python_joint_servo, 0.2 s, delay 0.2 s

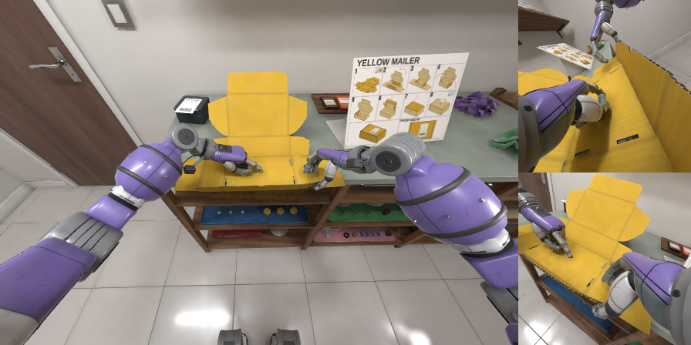R joints 46 46 -23 116 56 -69 29, 483 -162 905, -8 33 -94, 97 24 0, 50, tips 15 14 124, 21 79 125, 4 79 125, -13 80 122. L joints 64 27 -37 80 83 -67 -55, 541 57 855, 5 -23 -97, -21 95 -24, 0, tips 32 -78 95, 29 -110 121, 5 -40 64, -10 -38 59. Torso joints 437. Base. Head 0 50. Camera 160 0 1316, 64 0 -77, 0 -100 0
right.servo_j([0.797, 0.809, -0.393, 2.030, 0.970, -1.198, 0.508])
right.gripper.move(0.050)
right.move_thumb(0.015, 0.014, 0.124)
right.move_index(0.021, 0.079, 0.125)
right.move_middle(0.004, 0.079, 0.125)
right.move_ring(-0.013, 0.080, 0.122)
left.servo_j([1.120, 0.478, -0.654, 1.404, 1.441, -1.168, -0.959])
left.gripper.move(0.000)
left.move_thumb(0.032, -0.078, 0.095)
left.move_index(0.029, -0.110, 0.121)
left.move_middle(0.005, -0.040, 0.064)
left.move_ring(-0.010, -0.038, 0.059)
torso.move(0.437)
base.move(0.000, 0.000, 0.000)
head.move(0.000, 0.874)

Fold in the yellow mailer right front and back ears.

right.servo_j([0.975, 0.685, -0.475, 1.907, 0.926, -1.270, 0.511])
right.move_index(0.021, 0.079, 0.126)
right.move_ring(-0.013, 0.081, 0.122)
left.servo_j([1.123, 0.479, -0.669, 1.397, 1.422, -1.178, -0.959])
left.move_thumb(0.033, -0.078, 0.095)
left.move_index(0.029, -0.093, 0.126)
